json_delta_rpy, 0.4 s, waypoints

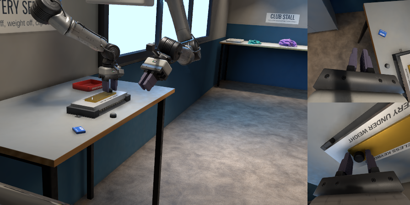R 187 31 70, 0 0 -100, 89 -46 0, 36. L 493 302 180, 64 -31 -70, -44 -90 0, 12. Base. Camera 1587 646 442, -93 -26 -27, -29 96 5

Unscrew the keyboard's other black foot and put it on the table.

{"right": {"position": {"x": -0.4, "y": -0.1, "z": -0.2}, "rotation": {"roll": 0.0, "pitch": 0.0, "yaw": -18.7}}, "left": {"position": {"x": -0.1, "y": -0.1, "z": -0.2}}, "base": {"forward": -0.1, "left": 0.0, "turn_left": 0.0}}
